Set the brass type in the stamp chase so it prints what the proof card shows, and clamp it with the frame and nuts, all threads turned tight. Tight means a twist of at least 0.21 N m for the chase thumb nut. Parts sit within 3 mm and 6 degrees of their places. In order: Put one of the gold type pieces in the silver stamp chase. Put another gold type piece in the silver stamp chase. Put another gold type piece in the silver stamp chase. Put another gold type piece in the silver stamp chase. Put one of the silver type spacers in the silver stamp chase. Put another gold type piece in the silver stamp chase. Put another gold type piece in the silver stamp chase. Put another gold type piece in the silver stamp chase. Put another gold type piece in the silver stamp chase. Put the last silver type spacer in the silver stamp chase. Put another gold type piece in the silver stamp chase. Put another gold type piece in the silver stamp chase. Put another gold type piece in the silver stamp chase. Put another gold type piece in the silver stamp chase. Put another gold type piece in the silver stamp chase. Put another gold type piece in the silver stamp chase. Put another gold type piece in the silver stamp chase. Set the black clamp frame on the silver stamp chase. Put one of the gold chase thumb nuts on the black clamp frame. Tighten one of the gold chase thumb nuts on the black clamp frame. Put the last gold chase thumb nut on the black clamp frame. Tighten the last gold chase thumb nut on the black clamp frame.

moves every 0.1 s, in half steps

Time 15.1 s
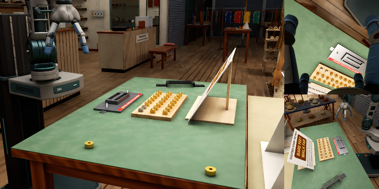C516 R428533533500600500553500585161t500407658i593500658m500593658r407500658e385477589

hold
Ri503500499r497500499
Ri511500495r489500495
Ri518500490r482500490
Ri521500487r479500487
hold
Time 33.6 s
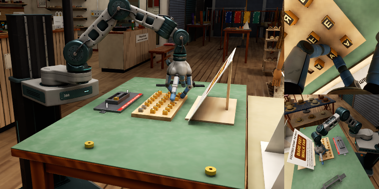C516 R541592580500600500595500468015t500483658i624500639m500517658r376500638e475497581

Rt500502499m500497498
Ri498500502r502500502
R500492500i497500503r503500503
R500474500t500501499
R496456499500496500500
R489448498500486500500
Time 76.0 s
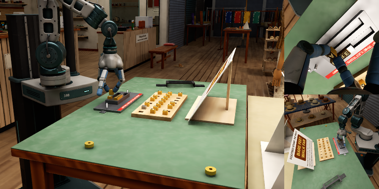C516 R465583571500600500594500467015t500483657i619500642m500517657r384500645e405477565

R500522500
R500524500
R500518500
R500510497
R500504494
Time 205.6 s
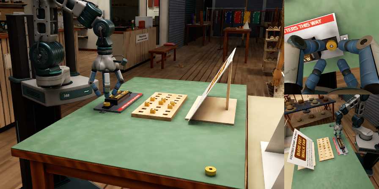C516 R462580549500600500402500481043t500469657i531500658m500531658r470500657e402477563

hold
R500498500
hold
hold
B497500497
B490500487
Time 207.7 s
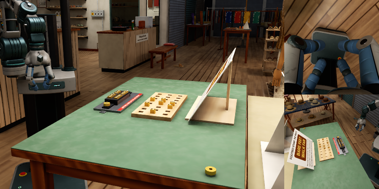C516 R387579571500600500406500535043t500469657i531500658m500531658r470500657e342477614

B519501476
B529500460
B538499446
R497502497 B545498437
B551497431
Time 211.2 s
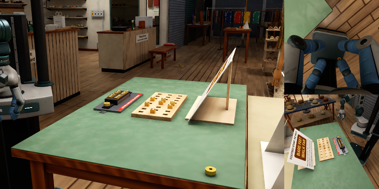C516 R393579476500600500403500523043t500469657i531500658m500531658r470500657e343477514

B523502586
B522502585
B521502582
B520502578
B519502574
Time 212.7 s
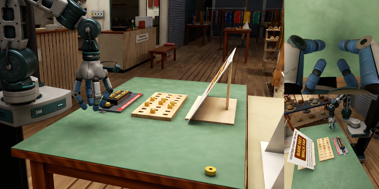C516 R456579504500600500409500459043t500469657i531500658m500531658r470500657e394477503

hold
hold
hold
hold
R511500488499488499500t500507500i492500500m500491499r507500500 B500500500
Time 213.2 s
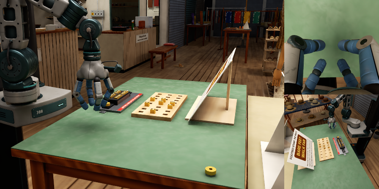C516 R456580504500600500409500458043t500469657i531500658m500531658r470500657e394477503

R527500473497474497500t500512500i488500500m500488499r512500500
R545500457495458493500t500507500i494500500m500494500r506500500
R560500444493446490500t500504498i493500497m500492497r507500497
R572500430488434489500t500503500i496500500m500496500r504500500
R580502424485426489500t500505498i492500497m500493497r507500497
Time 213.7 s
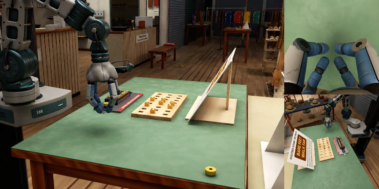C516 R469579491507600496434501425021t500479656i520500656m500519656r480500656e403478501

R583502421484424491500t500509496i487500494m500488494r513500494
R583500419481424491500t500501501i500500501m500500501r500500501
R584500420480424492500t500501500i497500499m500497499r502500499
R583500421477424493500t500504499i493500497m500493497r507500497
R583500421476424494500t500498501i504500502m500504502r496500502
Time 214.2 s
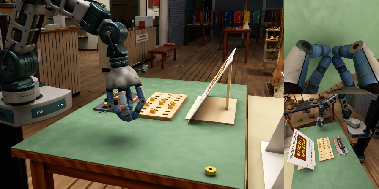C516 R491580470518598489497489401009t500485655i512500654m500513654r487500654e417483496

R583500421473424494500
R583500421471424496500r493500504
R584500423470426497500i504500502m500503502
R583500421469428499500
R586500421466428499500
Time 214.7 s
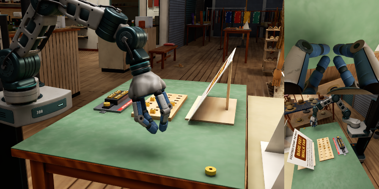C516 R513580449530594482559467426018t500482657i518500657m500518657r482500657e432492487

R586500421465428500500e548554465
R584500423462428500500
R583502421460430502500
R584502423459432503500
R579502429461438505500
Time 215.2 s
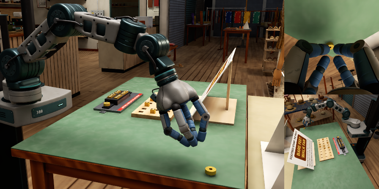C516 R535580428541588475589455490018t500482657i518500658m500518658r481500658e446508478

R569502436465446503500
R557514449470458503500
R545528460477470501500
R529534478487484499500
R515532489494494497500
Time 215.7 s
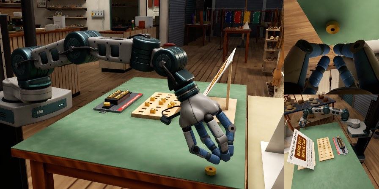C516 R548585415548583472587461530018t500482657i518500658m500518658r481500658e456526474

R507518498
hold
hold
R500500500
hold
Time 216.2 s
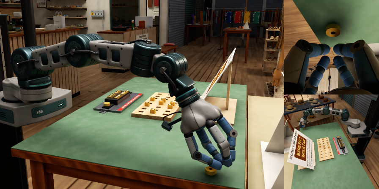C516 R549588415549582471586460531018t500482657i518500658m500518658r481500658e457528473

R503508500
R508520500
R510530498
R507530498
R496520504
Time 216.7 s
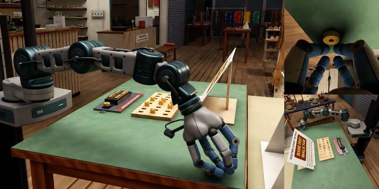C516 R550594415549582471586460531018t500482657i518500658m500518658r481500658e459533474

R481510509
R464500519e460446496
R448500531
R436500537
R432500541
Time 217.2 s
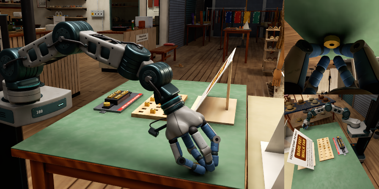C516 R538594422549582470586460531018t500482657i518500658m500518658r481500658e448519474

R431500543
R430500541
R431500540
R436502537
R448502531
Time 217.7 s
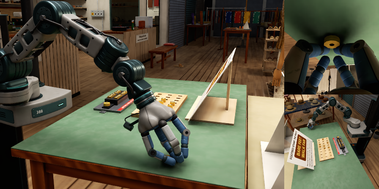C516 R521594432549582471586459531018t500482657i518500658m500518658r481500658e434504478

R461500521
R477500514
hold
hold
hold
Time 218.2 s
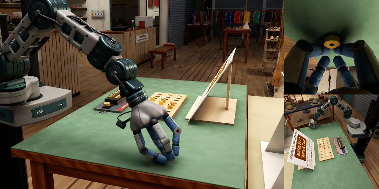C516 R517594435549582471586460531018t500482657i518500658m500518658r481500658e430501480

R500494500
R500488500
R500480500
R500476500
R499482501502500504500
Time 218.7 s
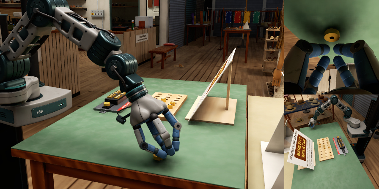C516 R517590435549583471586460531018t500482657i518500658m500518658r481500658e429499480

R499492501505500510500t500494500i506500500m500506500r494500500
R497498503509500517500t500488500i512500500m500512500r488500500
R494500503512500519500
R493500505514500523500
R492500506515500528500
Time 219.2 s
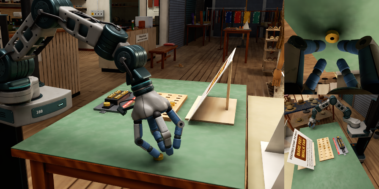C516 R515590436534592480592472527041t500470657i530500658m500530658r470500658e433500479

R492498506518500530500
R490498505518500530500
R492500503517500529500
R493500505515500528500
R495500506514500523500
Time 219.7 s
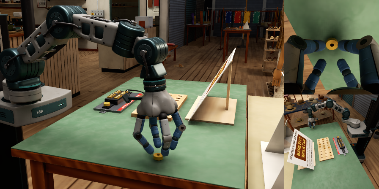C516 R512589438509599495597493525042t500470657i530500658m500530658r470500658e444508477

R493500505512500519500
R494500503508500512500
R499500501503500508500
hold
hold
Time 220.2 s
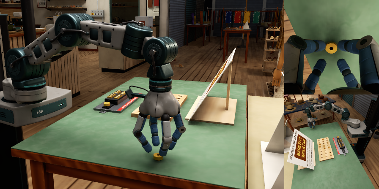C516 R511589439500600500597500525042t500470657i530500658m500530658r470500658e450513476

R499500499500500500500
hold
hold
R499516501t500501500i496500499m500496499r504500499
R497530500t500504498i491500497m500491497r508500497
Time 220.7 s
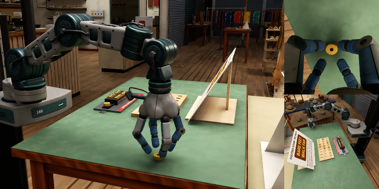C516 R511591439500600500597500525040t500470657i529500657m500529657r471500657e450513476

R497532500t500501500i497500499m500497499r503500499
R500524500t500504499i494500498m500494498r506500498
R500514503t500502502i498500502m500499502r501500502
Rt500503501
R500500500t500503501i498500502m500499502r501500502
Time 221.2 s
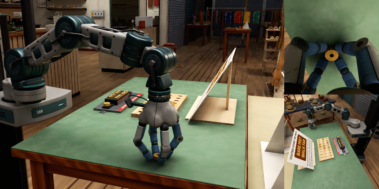C516 R510596439500600500597500525030t500475658i523500658m500524657r476500657e450515475

Rt500505500i496500500m500496500r504500500
Rt500505500i494500500m500495500r505500500
Rt500505500i494500500m500494500r505500500
Rt500502499i496500498m500497498r503500498
Rt500504497i492500495m500492496r508500496
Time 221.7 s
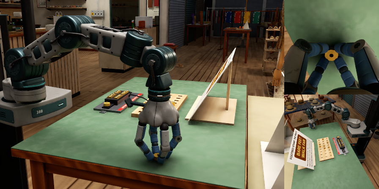C516 R510596439500600500597500525024t500478658i521500658m500521658r478500658e450515475

Rt500507496i487500493m500488494r512500494
R500498500t500508496m500488494r512500494
R500482500t500507497
R500464500
R500452500
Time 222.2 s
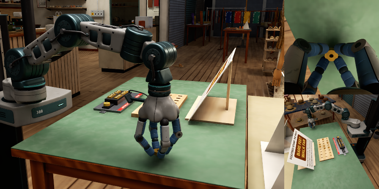C516 R510591439500600500597500525022t500479657i520500657m500520657r479500657e450513476

R500446503501498501500e494492503
R498446517501490501500e490484507
R493452534500480500500
R490470558500466500500
R485488576500456500500
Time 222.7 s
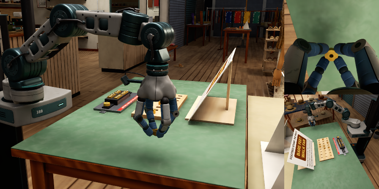C516 R509580448500600500591500542022t500479657i520500657m500520657r479500657e446506479

R483498596500444500500
R481498610500436500500
R478498618501430501500
R478500618501430501500
R478500616501432501500
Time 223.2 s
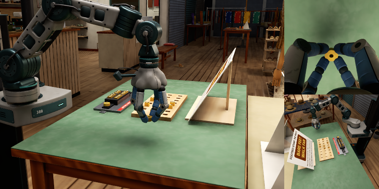C516 R504580477501600500551500586022t500479657i520500657m500520657r479500657e437495492

R480498617501432501500
R480498617501430501500
R478500618500430500500e479488543
R478500618500432500500
R477498617501432501500
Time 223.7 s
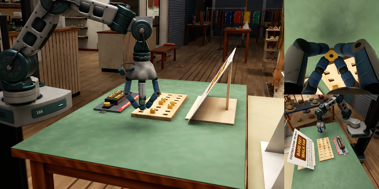C516 R499580505501600500496500600022t500479657i520500657m500520657r479500657e431490504

R480498617501432501500
R480500617500430500500
R480500617500430500500
R478500618501432501500
R480500617501432501500
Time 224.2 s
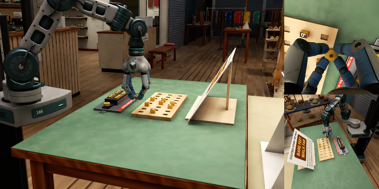C516 R493580539500600500433500574022t500479657i520500657m500520657r479500657e430488515

R478498616500432500500
R477498617500432500500
R478500618500432500500
R480500617501432501500
R480500617501430501500
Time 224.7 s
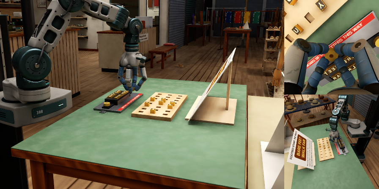C516 R488580570499600500402499519022t500479657i520500657m500520657r479500657e433489529

R480500617501430499500
R480498617501432499500
R479498608500436500500e515522560
R483502598500442500500
R484512580501454499500
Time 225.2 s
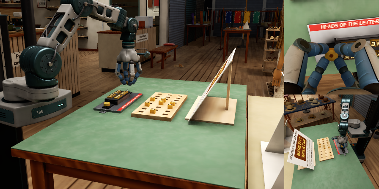C516 R483580599500600500408500462022t500479657i520500657m500520657r479500657e437493546

R490520561503466500500
R494528533503480500500
R499528513501492499500
R499518501500498500500
hold
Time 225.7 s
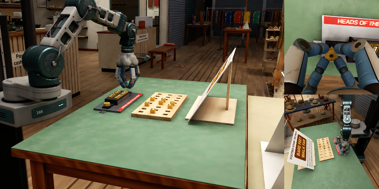C516 R482586605500600500413500450022t500479657i520500657m500520657r479500657e439496552

hold
hold
R497502500
R497508500
R499510499
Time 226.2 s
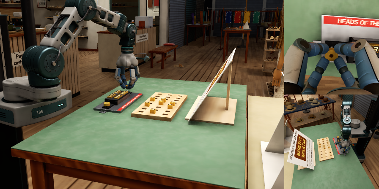C516 R481587605500600500413500450022t500479657i520500657m500520657r479500657e439496552

R499512499
R499512499
R500512500
R500510500
R500510500
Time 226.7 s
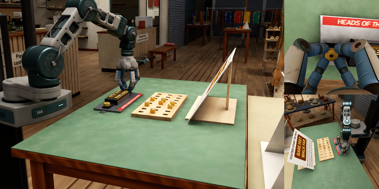C516 R481590605500600500413500450022t500479657i520500657m500520657r479500657e440497553

R500510500
hold
R500500500
hold
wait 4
R500500500500538500500
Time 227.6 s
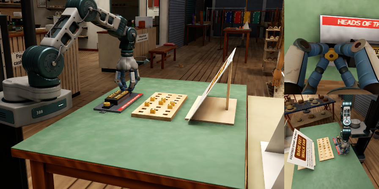C516 R481591605500600500412500453022t500479657i520500657m500520657r479500657e440498553

R500500500500580500500t500508497i485499493m500486493r513499494
R500500500500606500500i484499492r514499493
R500500500500616500500
R500500500500620500500
R500500500500620500500t500508496e500504500
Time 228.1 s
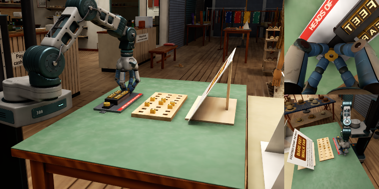C516 R481591605500600500412500548022t500479657i520500657m500520657r479500657e440497553

R500500500500620500500
R500500500500622500500
R500500500500622500500
R500500500500622500500
R500500500501620501500
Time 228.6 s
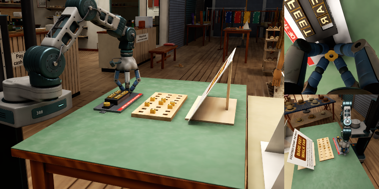C516 R481591605501600500504500600022t500479657i520500657m500520657r479500657e440497553

R500500500501620501500e503508497
R500500500500622500500
R500500500500622500500
R500500500501620501500
R500500497501620501500
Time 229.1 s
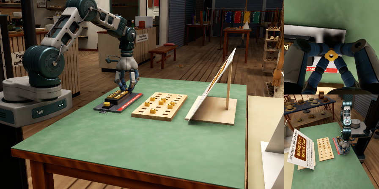C516 R481591605500600500591500542022t500479657i520500657m500520657r479500657e440497553

R499500499500622500500
R499500499500622500500
R499500499500620500500e500506497
R499500499501620501500
R499500499500622500500
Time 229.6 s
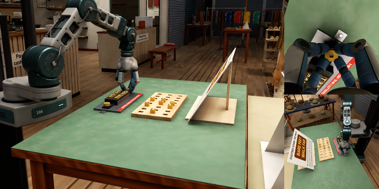C516 R481591605500600500578500438022t500480657i520500657m500520657r480500657e440498553

R499500499500622500500
R499500499500620500500
R499500499501618499500
R499500499500612500500
R499500499500598500500t500506498i488500495m500489495r510500496e500506497
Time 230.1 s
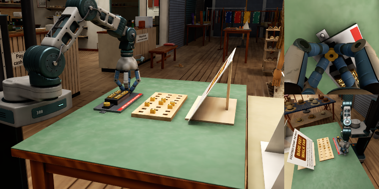C516 R481591605500600500484500401022t500479657i520500657m500520657r479500657e440497554

R500500500500560500500t500502499i496500498m500496498r504500498
R497500500500526500500t500499500i501500500m500501500r499500500
Rt500497500i503500500m500503500r497500500
hold
R500500500
